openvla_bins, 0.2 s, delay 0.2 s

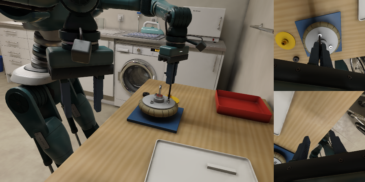R -109 34 392, -7 92 38, -87 13 -48, 49. L 119 -38 681, -7 92 38, -70 22 -68, 5. Base. Camera 371, 6 -92 -38

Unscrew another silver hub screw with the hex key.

128 128 128 128 128 128 113 128 131 129 128 128 128 0 128 128 128
